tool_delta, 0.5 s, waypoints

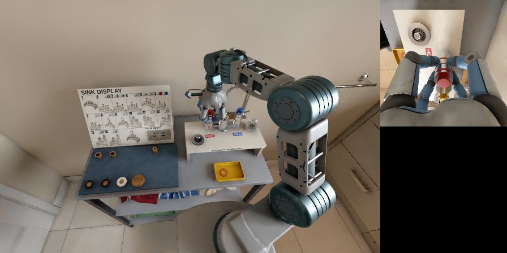R 90 536 504, 0 100 0, 64 0 77, 29, tips 0 -24 156, 24 0 157, 0 24 157, -24 0 156. Base. Head -5 50. Camera 727, 0 77 64, 100 0 0

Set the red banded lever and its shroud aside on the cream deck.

R500500486500500500485t500520490i467500480m500467480r530500482 B500500500
